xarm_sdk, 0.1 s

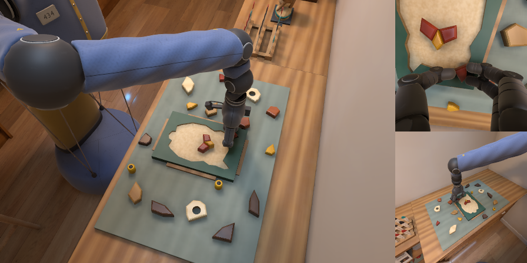R 811 -33 45, 0 0 -100, -29 96 0, 19, tips 0 -23 159, 15 19 160, -15 19 160. Base. Camera 980 -578 893, -26 49 -83, 88 47 0
arm.set_servo_cartesian([811.2, -32.8, 44.6, 179.9, -0.1, -162.9])
arm.set_gripper_position(107)
arm.move_thumb(0.0, -22.6, 158.8)
arm.move_index(15.2, 19.0, 160.2)
arm.move_middle(-15.2, 19.3, 160.1)
base.move(0.0, 0.0, 0.0)

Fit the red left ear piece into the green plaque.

arm.set_servo_cartesian([812.8, -32.2, 39.2, 179.9, -0.1, -163.0])
arm.set_gripper_position(24)
arm.move_thumb(0.0, -16.4, 155.1)
arm.move_index(15.2, 13.2, 157.4)
arm.move_middle(-15.2, 14.5, 158.1)
